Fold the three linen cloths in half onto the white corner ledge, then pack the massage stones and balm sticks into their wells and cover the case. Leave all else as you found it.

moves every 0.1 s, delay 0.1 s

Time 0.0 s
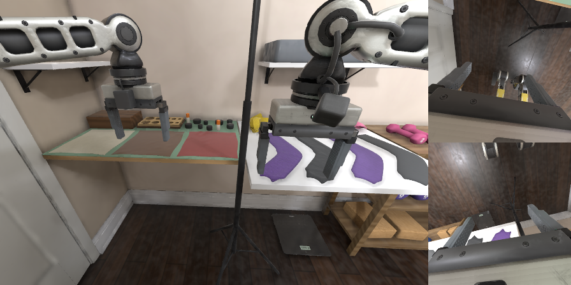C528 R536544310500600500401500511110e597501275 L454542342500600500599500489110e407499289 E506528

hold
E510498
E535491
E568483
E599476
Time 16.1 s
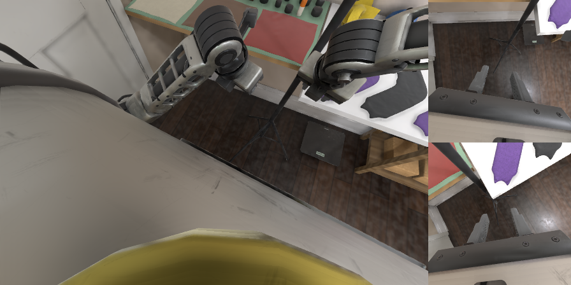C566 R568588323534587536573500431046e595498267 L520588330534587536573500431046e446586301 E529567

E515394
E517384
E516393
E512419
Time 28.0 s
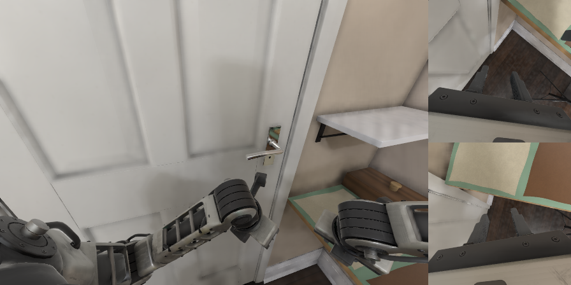C529 R575600306537587533566500425046e597510247 L529600317538587533566500425046e452599295 E534529

B503500491
B503500491
B504500491
B504500491
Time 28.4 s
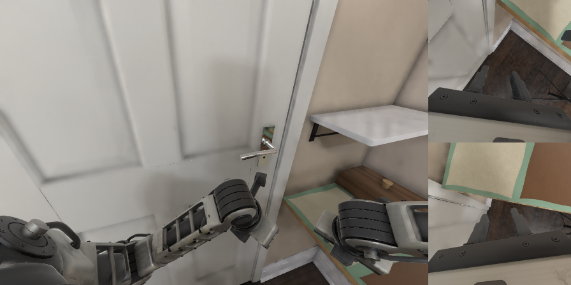C529 R576600306537587533566500425046e597511247 L529600317538587533566500425046e453599296 E534529

B504500491
B504500491
B504500491
B504500492
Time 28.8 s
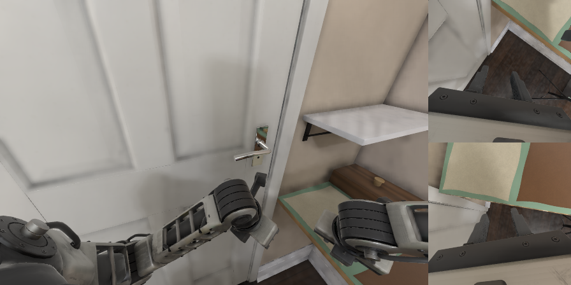C529 R576600306537587533566500425046e597511247 L529600317538587533566500425046e453599296 E534529

B503500492
B503500492
B503500492
B504500492
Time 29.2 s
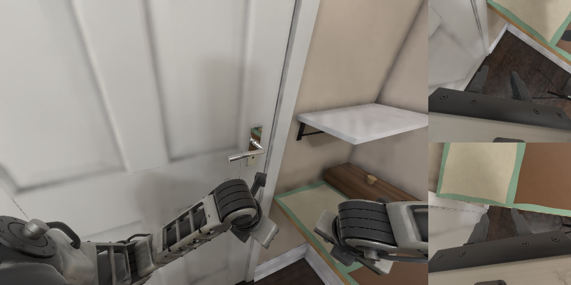C529 R576600306537587533566500425046e597511247 L529600317538587533566500425046e453599296 E534529

B503500493
B503500493
B503500493
B503500494
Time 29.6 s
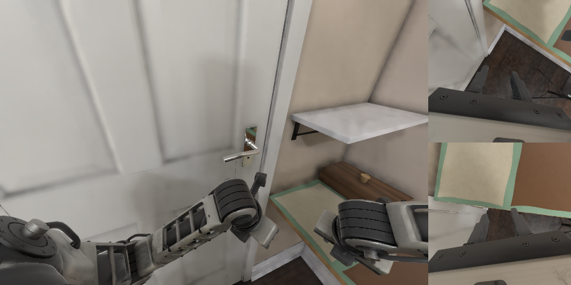C529 R576600306537587533566500425046e597511247 L529600317538587533566500425046e453599296 E534529

B502500495
B502500495
B502500495
B502499495
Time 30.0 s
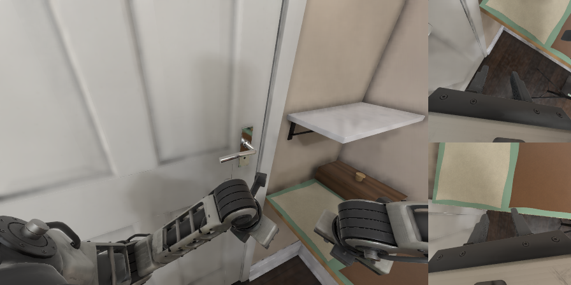C529 R576600306537587533566500425046e597511247 L529600317538587533566500425046e453599296 E534529

B502499496
B501500497
B499500501
hold
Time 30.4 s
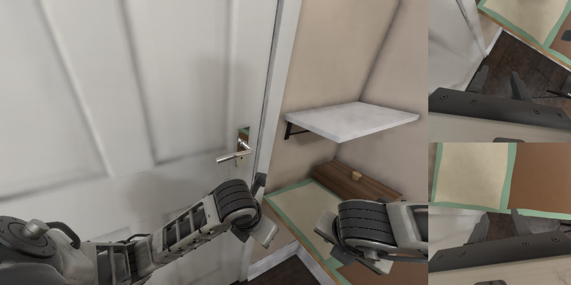C529 R575600306537587533566500425046e597511247 L529600317538587533566500425046e453599295 E534529

hold
hold
hold
hold
hold
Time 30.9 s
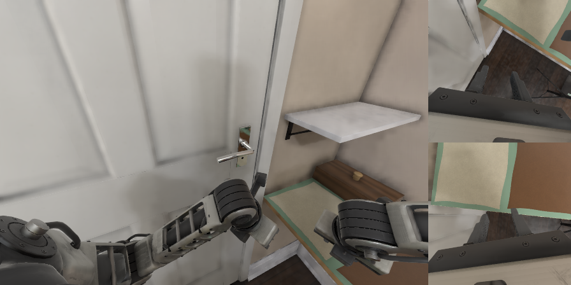C529 R576600306537587533566500425046e597511247 L529600317538587533566500425046e453599296 E534529

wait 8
B500500501
B498500504
B497500507
B496500509
B497500507
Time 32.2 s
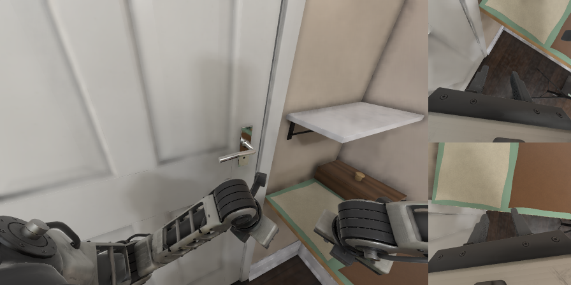C529 R576600306537587533566500425046e597511247 L529600317538587533566500425046e452599295 E534529

B501500497 E494500
R501500499 L501500500 E473504
R502501499 L502501500 E442510
R500500500 E411515
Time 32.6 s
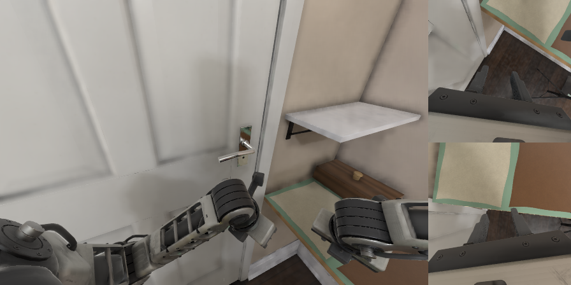C529 R571600310535587535570500429046e596510253 L523600319536587535570500429046e449599293 E531529

R498499501 L498499500 E395518
E397517
E420513
hold
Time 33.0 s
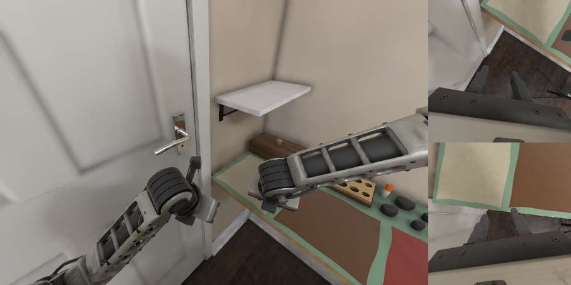C533 R529598334518587547594500465046e576509291 L483598321518587547594500465046e426597267 E506533

hold
hold
hold
hold
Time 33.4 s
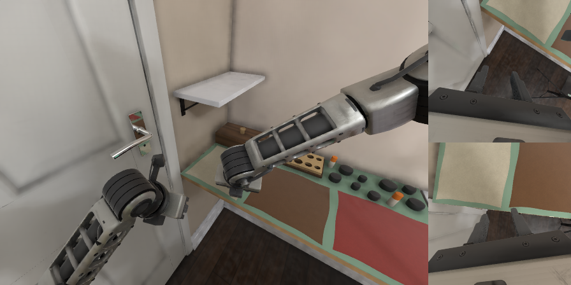C534 R517598337512587548597500475046e569508300 L472597319513587548597500475046e422597258 E500534

hold
hold
R504501502 L506501500
R509502504 L512501501
R514502506500499500500e516506498 L518502502500499500500
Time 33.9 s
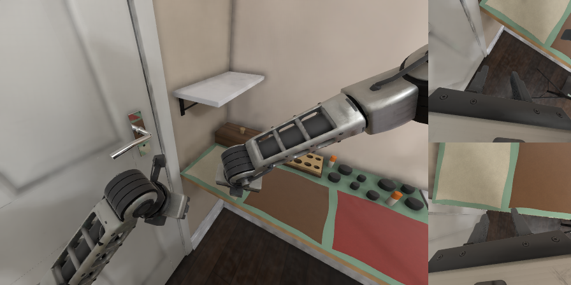C534 R520598338512587549597500476046e570509300 L476598319512587549597500476046e424597259 E500534

R517502508500498500500e523510497 L523503502500498500500
R518503509e520510497 L525502502
R518503509500499500500 L525502502500499500500
R518502509500499500500e518507495 L525503502500499500500
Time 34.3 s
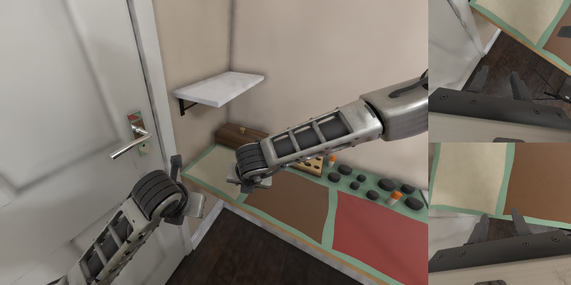C534 R528599342511587549598500478046e579512298 L487599320511587549598500478046e432597263 E500534

R518502509500499500500e522511494 L525502503500499500500
R518503509500499500500 L525502503500499500500
R517503509500498500500 L524502502500499500500
R514502507 L519502501
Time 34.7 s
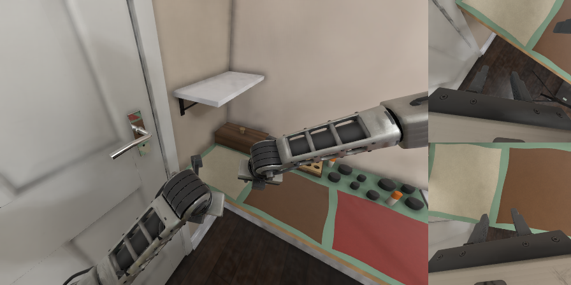C534 R534600345510587549598500480046e587515296 L496600321510587549598500479046e441596266 E500534

R511501505e510506496 L514502501500499500500
L507501501
R502500501
hold
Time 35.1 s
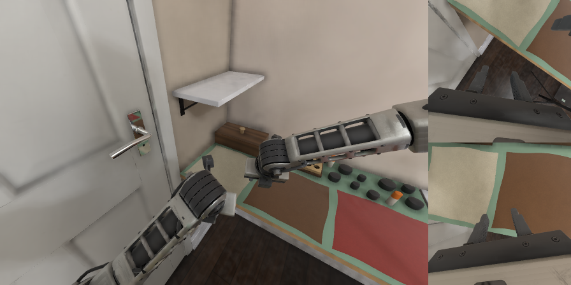C534 R537600346510587549598500480046e589517295 L500600322509587549598500480046e444596267 E500534

R500500500
B500500501
B495500509
B486500523
R499499499 B477499540
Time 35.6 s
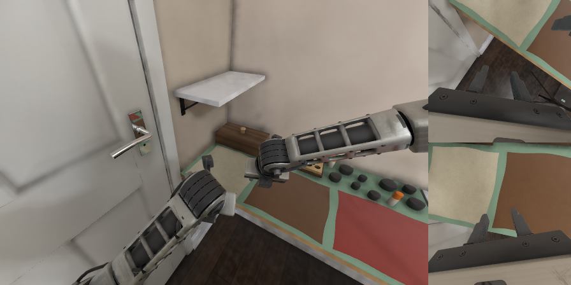C534 R537600346510587549598500480046e588517294 L500600321510587549598500480046e443596264 E500534

R498499499 B469498553
B464498563
L499499499 B461498567
B461498567
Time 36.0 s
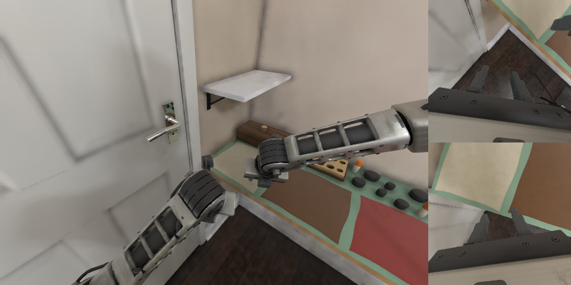C534 R537600347510587549598500480046e587517295 L500600322510587549598500480046e443596263 E500534

R500500500500499500500 B463498563
B469498554
R501500500500500500500 B477499541
L501501501 B486499526
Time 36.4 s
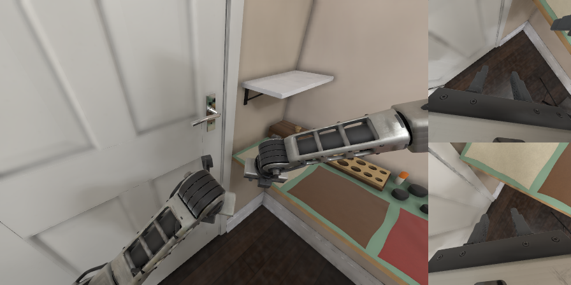C534 R537600347510587549598500481046e588517295 L499600322510587549598500480046e443596265 E500534

L501501501 B496500510
R502501501 B510500501
R501501501 L501501501 B525500499
B540500500
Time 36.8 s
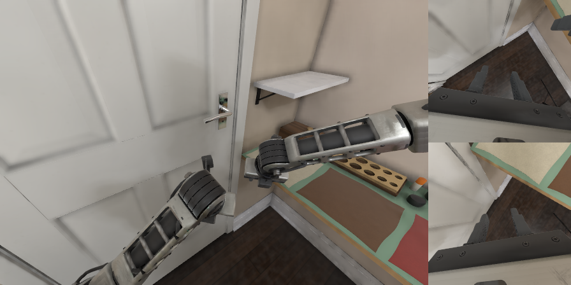C534 R537600347510587549598500480046e589517297 L500600322510587549598500480046e444596269 E500534

B550500500
L500500501 B554500500
B551500500
B543500500
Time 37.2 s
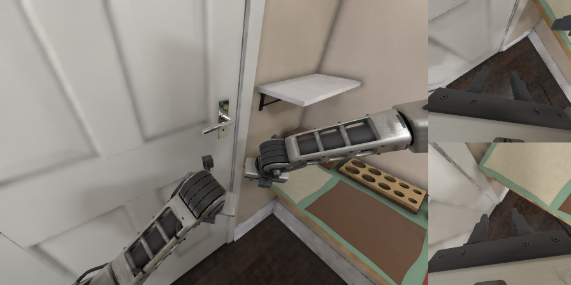C534 R537600346510587549598500481046e589517297 L500600321510587549598500480046e444596269 E500534

B530500500
B515500499
B503500496
B500500488
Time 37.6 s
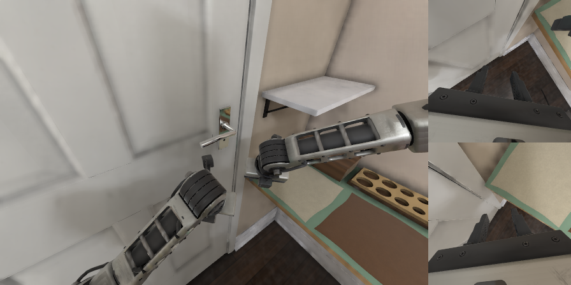C534 R537600346510587549598500481046e590517294 L500600321510587549598500480046e444596266 E500534

B502500476
R501501501 L501501501 B505500465
R502500500 B506500455
B508500446
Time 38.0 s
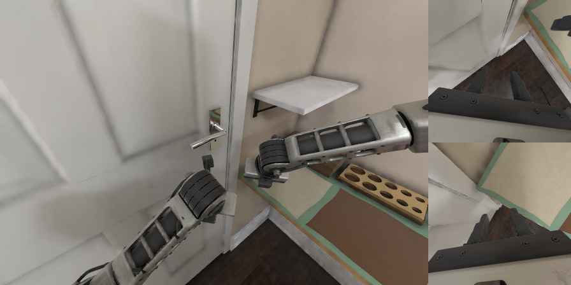C534 R537600346510587549598500481046e591517293 L500600321510587549598500480046e445596268 E500534

B509499438
R500501500500501500500 B510499431
R501500500 L501500500 B510499427
B510500424
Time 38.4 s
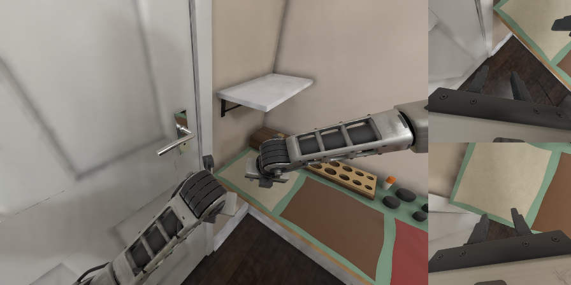C534 R538600346510587549598500480046e592517293 L500600322510587549598500480046e446596269 E500534

B510499423
B510499423
B510499425
B509500429
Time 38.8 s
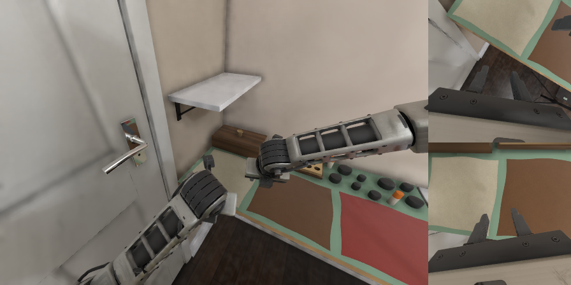C534 R538600346510587549598500480046e592517292 L500600322509587549598500480046e446596269 E500534

B509500435
B508500442
B507499451
R499500500 B505499460
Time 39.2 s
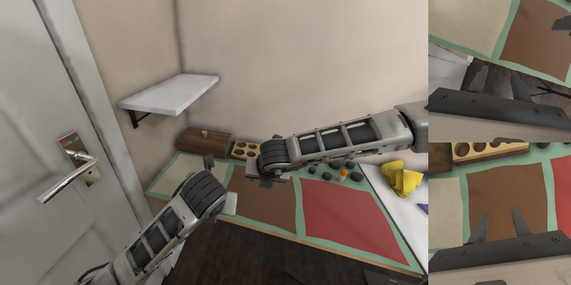C534 R538600346510587549598500480046e590517294 L500600322509587549598500480046e445596267 E500534

B504500470
L499500500 B502500482
R499500500 B501500493
R499500500500499500500 L499500500
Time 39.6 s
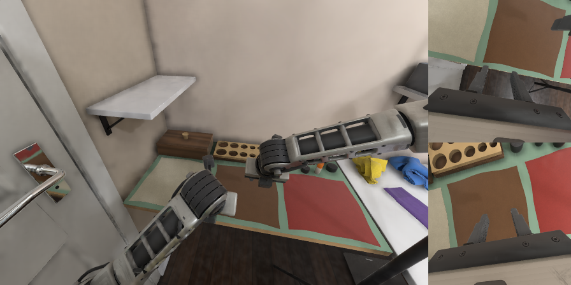C534 R537600346510587549598500480046e590517295 L500600322510587549598500480046e444596267 E500534

hold
hold
hold
R498500506 L506500502
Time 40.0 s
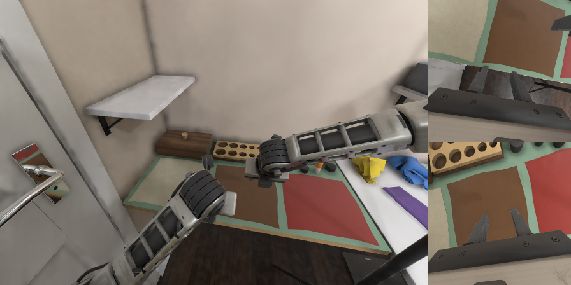C534 R537600346510587549598500481046e590517295 L500600322510587549598500480046e444596267 E500534

R495501513 L513501504
R493502519 L520502506
R491503523 L524503508
R491504524 L525504508
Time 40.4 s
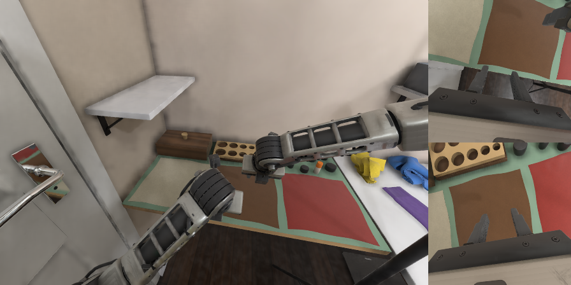C534 R535601353510587549598500480046e585519297 L506601324509587549598500480046e451594269 E500534

R492506523500501500500 L523505508
R493507522 L520507508
R494508520 L518508508500501499500
R496509518 L516509508
